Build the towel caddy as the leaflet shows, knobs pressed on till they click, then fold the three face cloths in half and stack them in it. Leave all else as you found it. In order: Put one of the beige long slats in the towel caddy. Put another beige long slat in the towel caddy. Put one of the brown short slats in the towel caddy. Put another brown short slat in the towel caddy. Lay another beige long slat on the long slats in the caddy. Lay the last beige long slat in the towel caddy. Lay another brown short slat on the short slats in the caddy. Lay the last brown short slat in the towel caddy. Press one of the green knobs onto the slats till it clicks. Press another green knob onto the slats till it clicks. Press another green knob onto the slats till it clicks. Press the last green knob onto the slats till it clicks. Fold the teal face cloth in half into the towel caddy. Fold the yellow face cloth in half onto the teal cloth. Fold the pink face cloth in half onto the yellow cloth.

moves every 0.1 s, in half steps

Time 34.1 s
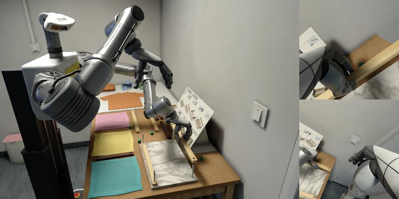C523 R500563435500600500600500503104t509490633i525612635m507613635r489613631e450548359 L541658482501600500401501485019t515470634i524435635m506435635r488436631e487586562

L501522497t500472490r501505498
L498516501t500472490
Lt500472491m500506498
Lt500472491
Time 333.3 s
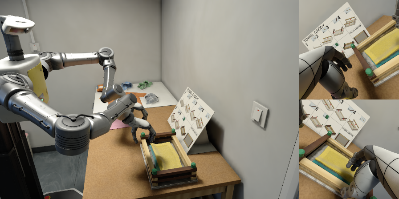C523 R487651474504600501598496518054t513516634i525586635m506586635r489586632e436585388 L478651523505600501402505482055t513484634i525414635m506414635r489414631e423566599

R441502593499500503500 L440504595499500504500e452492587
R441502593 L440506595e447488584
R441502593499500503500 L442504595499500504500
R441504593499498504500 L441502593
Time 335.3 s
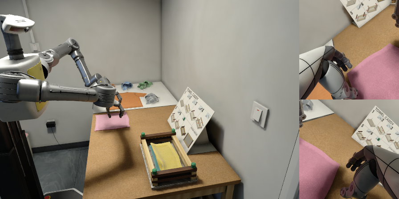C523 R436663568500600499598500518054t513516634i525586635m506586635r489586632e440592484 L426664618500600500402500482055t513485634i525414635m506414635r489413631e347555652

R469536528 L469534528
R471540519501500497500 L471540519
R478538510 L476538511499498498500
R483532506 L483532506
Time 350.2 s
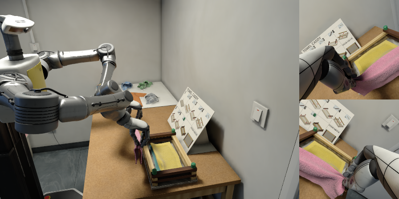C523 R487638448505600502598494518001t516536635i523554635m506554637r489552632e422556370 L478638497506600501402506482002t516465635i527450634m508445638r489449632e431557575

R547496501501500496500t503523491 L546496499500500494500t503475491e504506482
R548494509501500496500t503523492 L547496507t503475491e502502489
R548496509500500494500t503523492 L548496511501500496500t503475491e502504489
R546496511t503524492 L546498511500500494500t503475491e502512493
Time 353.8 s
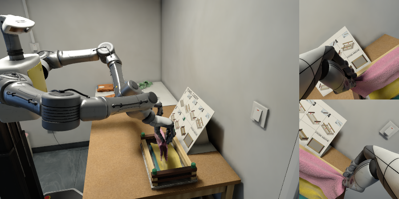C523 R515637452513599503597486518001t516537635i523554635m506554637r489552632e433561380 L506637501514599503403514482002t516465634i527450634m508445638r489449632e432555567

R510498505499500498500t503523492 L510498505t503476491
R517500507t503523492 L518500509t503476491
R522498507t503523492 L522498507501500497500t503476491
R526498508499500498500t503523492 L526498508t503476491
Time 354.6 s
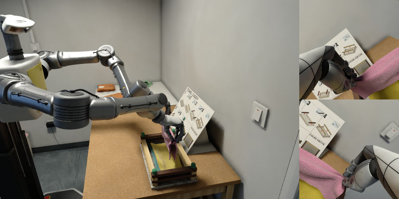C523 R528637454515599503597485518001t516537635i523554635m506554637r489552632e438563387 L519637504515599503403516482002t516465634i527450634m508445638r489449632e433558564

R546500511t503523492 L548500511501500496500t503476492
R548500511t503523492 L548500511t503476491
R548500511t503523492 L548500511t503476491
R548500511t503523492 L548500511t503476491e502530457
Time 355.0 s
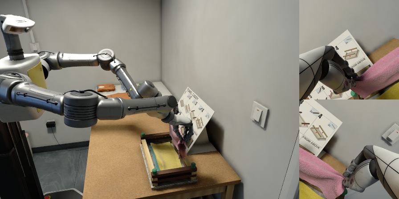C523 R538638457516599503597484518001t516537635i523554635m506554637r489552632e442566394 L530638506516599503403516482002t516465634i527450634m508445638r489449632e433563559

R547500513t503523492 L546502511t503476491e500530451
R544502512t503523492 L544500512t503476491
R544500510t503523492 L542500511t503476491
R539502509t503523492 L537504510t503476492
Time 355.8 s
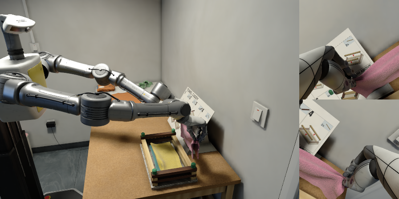C523 R554642460516599503597483518001t516537635i523554635m506554637r489552632e449574409 L546643509516599503403516482002t516465634i527450634m508445638r489449632e429579534

R500524500t503523492 L488510496t503476491e487526469
R492524503t503523492 L482520504t503476491e493524492
R491522503t503523492 L481524507t503476492e492528494
R486524503499500498500t503523492 L480524503t503476492e500510506
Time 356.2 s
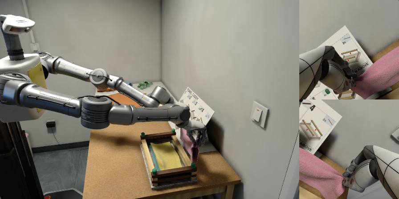C523 R554647460517599503597483518001t516537635i523554635m506554637r489552632e449577410 L546648509517598503403518482002t516465634i527450634m508445638r489449632e427585529

R483524500t503523492 L478522499t503476491e511484524
R480520497t503523492 L477518500501500497500t503476491
R478518497501500497500t503523492 L471518502t503476491
R477516500501500496500t503523492 L467514503499500496500t503476491
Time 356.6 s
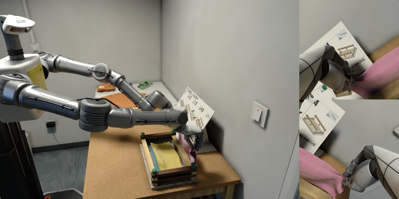C523 R551652459518598503597481518001t516537635i523554635m506554637r489552632e448579408 L542653508518598504403519482002t516465634i527450634m508445638r489449632e430578535

R472516499501500496500t503523492 L465514502499500496500t503476492
R471514497501500496500t503523492 L466512499499500496500t503476492e506488528
R473510497t503523492 L467512497499502498500t503476492e504498524
R481506500t503523492 L478506499499502498500t503476491e503508514
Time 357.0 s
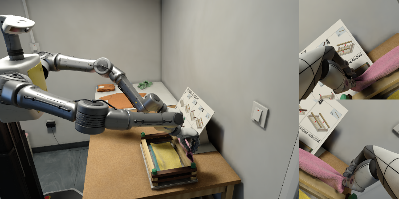C523 R547655458521598504596479518001t516537635i523554635m506554637r489552632e446578404 L538655507521598504404521482002t516465634i527450634m508445638r489449632e432571542

R490500501t503523492 Lt503476491
Rt503523492 Lt503476491
Rt503523492 Lt503476491
Rt503523492 Lt503476492
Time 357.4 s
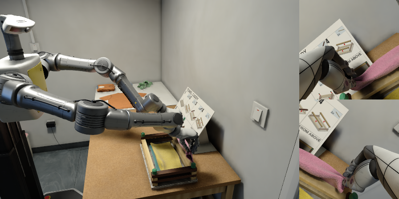C523 R546656458520598504596479518001t516537635i523554635m506554637r489552632e446578403 L537656507521598504404521483002t516465634i527450634m508445638r489449632e432571543

Rt503523492 Lt503476492
Rt503523492 L493494505t503476492
Rt503523492 Lt503476491
Rt503523492 L492496503t503476491
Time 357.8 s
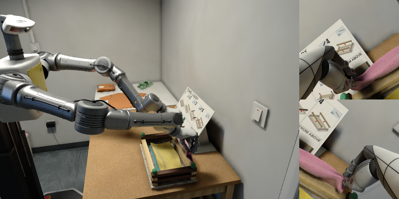C523 R546655458520598504596479518001t516537635i523554635m506554637r489552632e446578403 L537655507521598504404521483002t516465634i527450634m508445638r489449632e432571543

Rt503523492 Lt503476491
Rt503523492 Lt503476491
Rt503523492 Lt503476492
R492500501499500498500t503523492 L491498503t503476492
R482504498501500496500t503523492 L481504500501500497500t503476492
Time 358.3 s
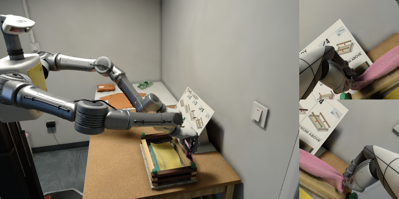C523 R546656458521598504596479518001t516537635i523554635m506554637r489552632e446578403 L536656507521598504404521483002t516465634i527450634m508445638r489449632e432570543

R473510497t503523492 L472510499t503476491
R470510498501500496500t502523492 L470512498501500496500t503476491e500510517
R470510498t502523492 L470510498t503476491e502518523
R469512496501500496500t502523492 L470510498501500496500t503476492e501518521
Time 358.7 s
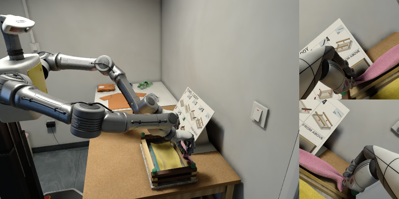C523 R541658457524597504595476518001t516537635i523554636m506554637r489552632e444579399 L531658506524597505405524483002t516465634i527450634m508445638r489449632e433570547

R470510498501500496500t502523492e493506487 L470510498501500496500t503476492e498514518
R469508496501500496500t502523492 L467510497501500496500t503476492e500516517
R469508496501500496500t502523492 L467510497501500496500t503476492e499516515
R469510496501500496500t502523492 L470508498501500496500t503476491e499518515
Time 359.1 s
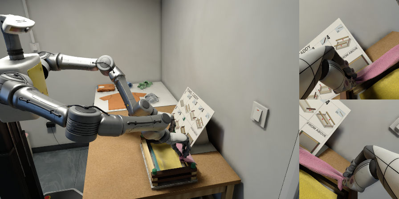C523 R536660456527596505594473518001t516537635i523554636m506554637r489552632e441580394 L526660505527596505405528483002t516465635i527450634m508444638r489449632e433571552

R469508496501502496500t502523492 L471508497501500496500t503476491e498518513
R469506496501500496500t502523492 L469506496501500496500t503476492e499520515
R470506498501500496500t502523492 L469506496501500496500t503476492e497520516
R471504497t502523492 L471504497t503476492e498520513
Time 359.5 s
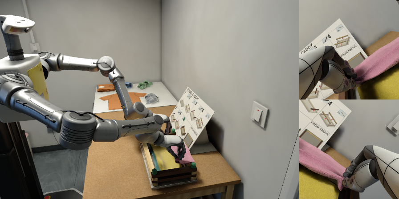C523 R531662455530595505594470518001t516537635i523554636m506554637r489552632e438583389 L521662504530595506406530483002t516465634i527450634m508444638r489449632e433573556

R473504497t502523491 L471506497t503476492e498518511
R473504497t502523491 L471506497t503476492e498518511
R473504497t502523492 L473504497t503476492e498518511
R473506497t502523492 L473504497t503476491e498514507
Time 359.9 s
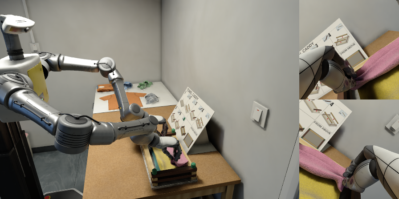C523 R526663454530595505593469517001t516537635i523554635m506554637r489552632e435584386 L515663503530595506407531483002t516464635i527450635m508444638r489449632e432576559

R471506497t502523492 L473506497t503476491e499510503
R473502497t502523492 L473504497t503476491e499502498
R475504496t502523492 L476504498t503476492
R478504497t502523492 L478504497t503476492
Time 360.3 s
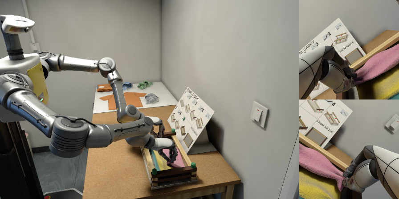C523 R520665453530595505594469517001t516537635i523554635m506554637r489552632e433585383 L510665502530595506407531483002t516464635i527450635m508444638r489449632e432576560

R480506498499500503500t502523492 L480506498499500503500t503476492
R481504500t502523492 L480504498t503476492
R480504498499500503500t502523492 L481504500499500504500t503476491
R482506498499500503500t502523492 L481506500t503476491
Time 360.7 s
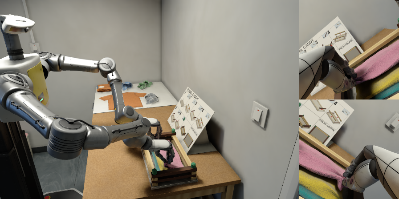C523 R516666453529596505594471518001t516537635i523554635m506554637r489552632e432585382 L506666502529596505406529482002t516464635i527450635m508444638r489449632e432576561

R482508498499500504500t502523492 L483506500499500503500t503476491
R485508501t502523492 L487508498499500503500t503476491
R489508500t503523492 L489510500t503476492
R492510501501500502500t503523492 L491512499501500502500t503476492
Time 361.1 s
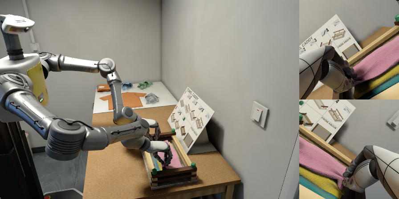C523 R514669452527596505595473518001t516537635i523554635m506554637r489552632e431586381 L504668501527596505405527482002t516464635i527450635m508444638r489449632e432578561

R494510500t503523492 L492512501t503476491
R494510502t503523492 L494510500499500503500t503476491
R494508502498500501500t503523492 L494506502t503476491
Rt503523492 L496502501t503476491
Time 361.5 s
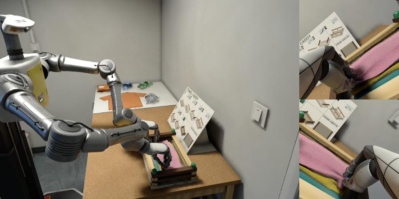C523 R513671452526596505595474518001t516537635i523554635m506554637r489552632e431587382 L503671501525597505405526482002t516464635i527450635m508444638r489449632e432579561

Rt503523492 Lt503476491
Rt503523492 Lt503476491
Rt503523492 Lt503476491
Rt503523492 Lt503476492
Rt503523492 Lt503476492
Rt503523492 L500498500t503476491
Rt503523492 Lt503476491
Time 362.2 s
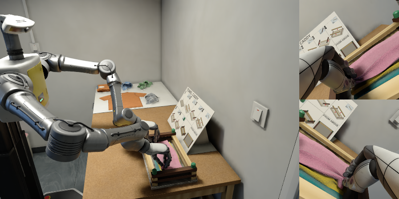C523 R513671452526597504595474518001t516537635i523554635m506554637r489552632e431587382 L503671501525597505405526482002t516464635i527450634m508444638r489449632e432580561

Rt503523492 Lt503476491
Rt503523492 Lt503476491
Rt503523492 Lt503476491
Rt503523492 Lt503476492
R496498499t503523492 Lt503476492
R491496499t503523492 L494496502t503476491e501496496
R489496500t503523492 L492496503t503476491
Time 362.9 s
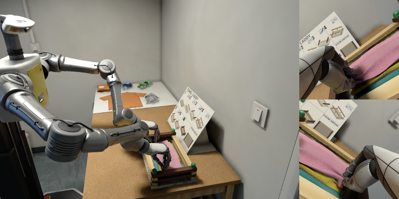C523 R512671452526597504595474518001t516537635i523554635m506554637r489552632e431587381 L503671501525597505405526482002t516464635i527450634m508444638r489449632e432579561

R489496500t503523492 L492496501t503476491
R489498500t503523492 L492498501t503476491
R489498500t503523492 L492498501t503476491
R492498501t503523492 Lt503476492
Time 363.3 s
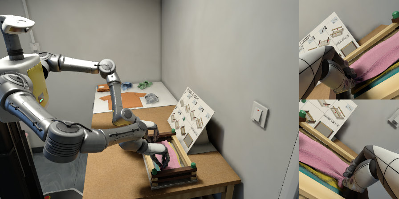C523 R511671451526597504595474518001t516537635i523554635m506554637r489552632e430587380 L502671501525597505405526482002t516465635i527450634m508444638r489449632e432579561

Rt503523492 Lt503476492
Rt503523492 Lt503476491
Rt503523492 Lt503476491
Rt503523492 Lt503476491
Rt502520493i499488495m500493495r500502500 Lt502479493i495508497m498509495r500498500
Rt501510497i501500499m500503498r500509500 Lt501490497i498498500m498499497r499491500
Rt500498499i501512500m500513498r500514500 Lt500501499i500486501m499489497r500480502
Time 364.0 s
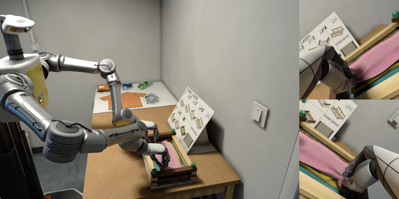C523 R511671451526597504595474518003t516538634i525556636m507557636r489557631e430587380 L502671501525597505405526482003t516464634i525448635m507443636r489444632e432579561

Rt499494500i501518501m499514499r500511500 Lt499504500i500481502m499486498r500487500
Rt499492500i500515499m499513499r500511500 Lt499506500i500483499m500487499r500490499
Ri500507499m500506500 Li499490499m500494500
Rt500499500i500500499m500501500 Li499497499m500499500
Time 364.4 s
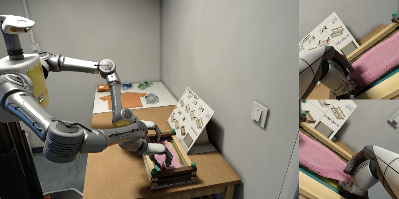C523 R511671451526597504595474518024t515531634i525571635m506571635r489570631e430587380 L502671501525597505405526482023t515468634i525429635m507429635r489430631e432579561

Li499500500
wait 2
R496490501501500502500 L494492502
R494484500 L494486500
R492480501501500502500 L492480501
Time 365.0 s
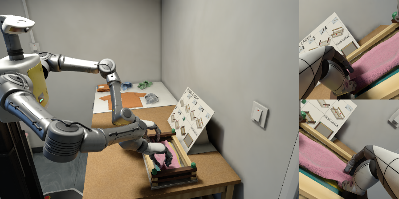C523 R510670451525597505595475518022t515532634i525570635m506570635r489570632e430586380 L501670501525597505405526482023t515469634i524430635m507430635r489430631e432578561

R492482501 L492480501499500503500
R492480501 L492480501
R492480503499500503500 L492482501
R492478501499500504500 L492480501501502502500
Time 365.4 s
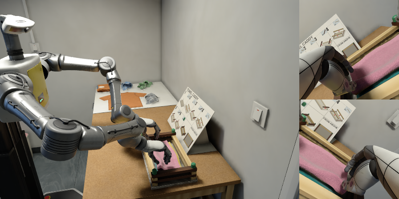C523 R509666451524597505595476518022t515532634i525570635m506570635r489570632e430583379 L500666500524597504405525482023t515469634i524430635m507430635r489430631e432575563

R492474501500500506500 L492476501499502504500e502474499
R489468500498500507500 L489468500498500507500
R487460500498500507500 L487460498497498510500
R485458499497500510500 L485458499497500510500
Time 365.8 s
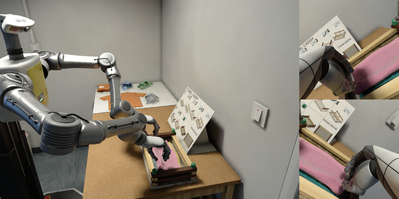C523 R507661451519598504596480518022t515532634i525570635m506570635r489570632e430577378 L498661500520598503404520482023t515469634i524430635m507430635r489430631e433569564

R487458498497500510500 L485458499499500509500
R487466500499500509500 L488466502500500506500
R490474501 L492476501500500506500
R494486500499500503500 L496486499
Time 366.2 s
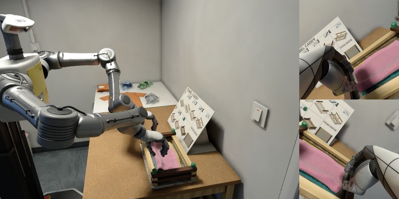C523 R505654451514599503597486518022t515532634i525570635m506570635r489570632e429572377 L496654500515599503403515482023t515469634i524430635m507430635r488430631e433563566

R498494501
R499498503
hold
Rt500501500m500499500r500498500 L497500503t500499500i500501500r500501500
